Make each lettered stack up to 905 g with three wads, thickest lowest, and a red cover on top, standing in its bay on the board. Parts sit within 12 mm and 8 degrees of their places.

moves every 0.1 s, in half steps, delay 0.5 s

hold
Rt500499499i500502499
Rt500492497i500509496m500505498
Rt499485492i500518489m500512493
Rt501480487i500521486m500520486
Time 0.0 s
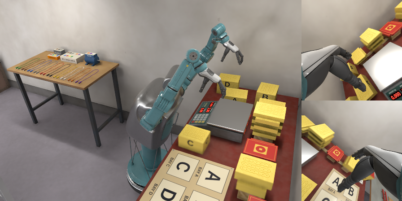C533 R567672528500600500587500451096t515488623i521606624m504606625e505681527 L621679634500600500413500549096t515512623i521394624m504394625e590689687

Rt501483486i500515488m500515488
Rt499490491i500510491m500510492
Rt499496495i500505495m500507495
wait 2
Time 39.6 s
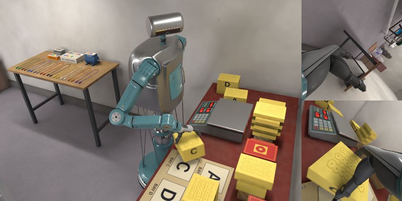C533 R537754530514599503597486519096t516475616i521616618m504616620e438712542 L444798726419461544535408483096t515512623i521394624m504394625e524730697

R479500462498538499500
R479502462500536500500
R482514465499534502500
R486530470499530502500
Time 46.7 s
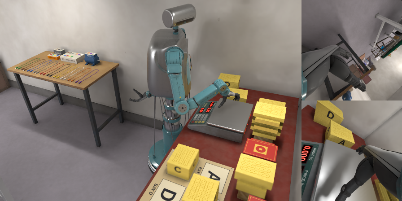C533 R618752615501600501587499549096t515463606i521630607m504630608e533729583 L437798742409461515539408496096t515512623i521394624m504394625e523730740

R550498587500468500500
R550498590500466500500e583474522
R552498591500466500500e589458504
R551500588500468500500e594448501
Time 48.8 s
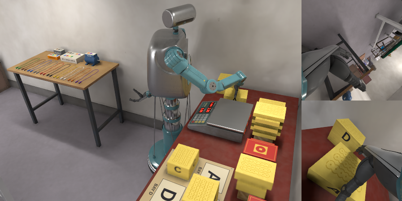C533 R648762667500600501537499593096t515463606i521630607m504630608e580710608 L437798742409461515539408496096t515512623i521394624m504394625e523730740

Rt500502499i500494502m500497499
Rt500511504i499487504m500495499
Rt501521508i499482506m500493499
Rm500492501
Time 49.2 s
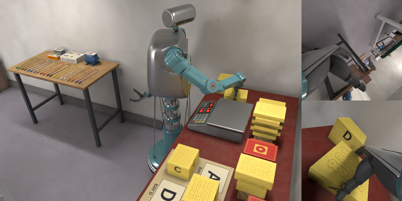C533 R648764667500600501537499593096t515472613i521621615m504621616e580710607 L437798742409461515539408496096t515512623i521394624m504394625e523730740

Rt501524509i499480508m500488504
hold
Rt501524508
R498506499
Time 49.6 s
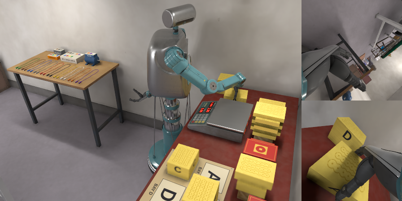C533 R648765667501600501538498593096t515473614i521618616m504618618e580710606 L437798742409461515539408496096t515512623i521394624m504394625e523730740

hold
R498504499500500500500
R493496490511500496500
R490486480520500493500t499523508
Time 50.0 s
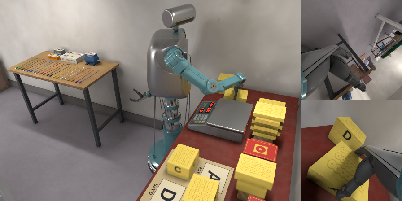C533 R648764666501600501538499593096t515475616i521617617m504616619e580709606 L437798742409461515539408496096t515512623i521394624m504394625e523730740

R491470478516500495500
R497454488
R498430493501502498500
R494410485501504498500
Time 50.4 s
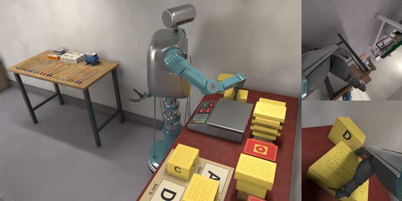C533 R648764666501600502538498592096t516475616i521618617m504617619e580710605 L437798742409461515539408496096t515512623i521394624m504394625e523730740

R487396470501508498500
R483392462500510500500
R477398453499512502500
R473408442500516500500
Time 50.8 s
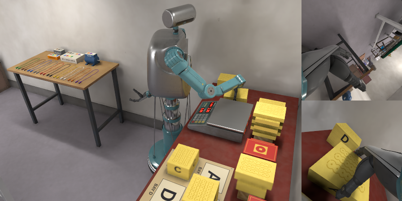C533 R646757663504599512538487592096t515475616i521617618m504616620e576713597 L437798741409461515539408496096t515512623i521394624m504394625e523731740

R465438424502522501500
R457468408502526501500
R451488399500528500500
R452496397500528500500
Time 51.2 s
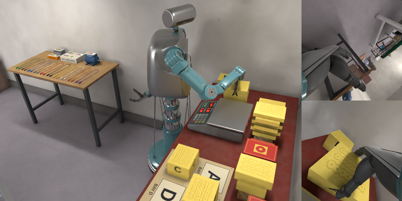C533 R644739657506599512542487590096t515475616i521617618m504616620e576711589 L438798742409461515539408496096t515512623i521394624m504394625e523730740

R452500397502528501500
R452498397502528501500
R452498397499528502500
R452498397499528502500t499524508i500480506m501490502
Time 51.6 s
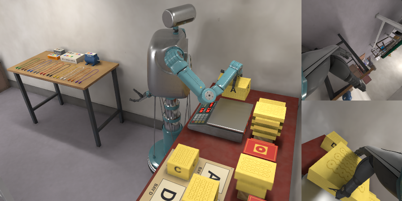C533 R635725639508599511558487581096t515475616i521617618m504616620e566710572 L438798742409461515539408496096t515512623i521394624m504394625e523730740

R452498397500528500500
R452498397500528500500e400460450
R452498397499528502500e401454459
R453498400499528502500e402450467
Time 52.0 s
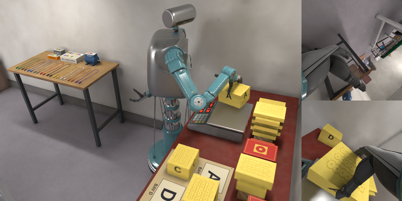C533 R626725620510599510572486568096t515475616i521617618m504616620e552710560 L438798742409461515539408496096t515512623i521394624m504394625e523730740

R453498400498528499500e404456481
R454498398498528499500e408476499
R453498395499528502500e418498516
R453498395499530502500e427512528
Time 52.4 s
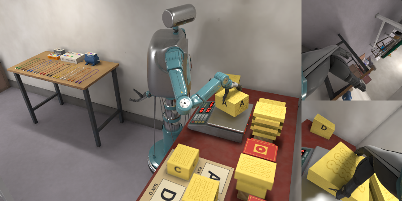C533 R615725595512599508586486550096t514475616i522617618m505616620e526700545 L438798742409461515539408496096t515512623i521394624m504394625e522730740

R452498394499530502500t501524508i498481506m499490502e436516532
R451500396499530502500e446514532
R452506397498530499500e453514533
R452514397498528499500
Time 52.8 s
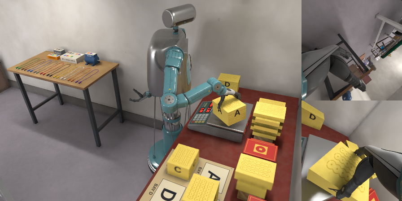C533 R605725573513599505594486531096t514475616i522617618m505616620e506695545 L437798742409461515539408496096t515512623i521394624m504394625e522730740

R452524397500528500500
R454530401499528502500
R455538404499528502500
R455542407500528500500
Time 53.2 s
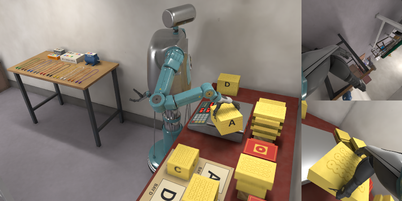C533 R596725554513599502598486513096t515475616i521617618m504616620e496697550 L438798742409461515539408496096t515512623i521394624m504394625e523730740

R457544408500526500500
R457544408497526500500
R458542406497526500500
R458542409500526500500
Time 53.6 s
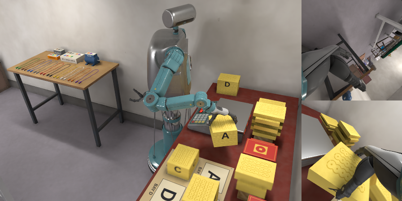C533 R585731529514599499599486491096t515475616i521617618m504616620e489701557 L437798742409461515539408496096t515512623i521394624m504394625e523731740

R461542416500524500500
R467544428497522500500
R477548448497516500500
R486548469
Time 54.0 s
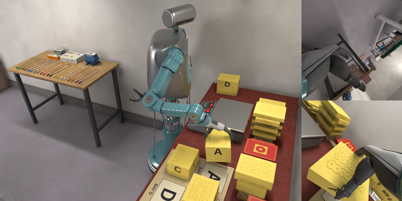C533 R575741509513599496595486472096t515475616i521617618m504616620e489703558 L437798742409461515539408496096t515512623i521394624m504394625e523731740

R494542485500504500500
R500532493500504503500
R513522492506502512500
R521514488510500520500
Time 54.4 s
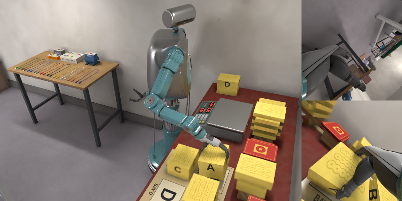C533 R568750494513599494589486457096t515475616i521617618m504616620e491704558 L437798742409461515539408496096t515512623i521394624m504394625e523731740

R516506492508500516500
R504502498502500507500
R499498502
hold
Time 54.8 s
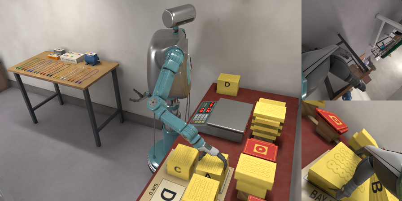C533 R566760489511599495587488453096t515475616i521617618m504616620e497706556 L437798742409461515539408496096t515512623i521394624m504394625e523731740

R502500501t501519507i500485505m501493501
Rt500506502i500495502m500498500
Rt500499500i500501500m500501500
Rt499498499i500501499m500501499
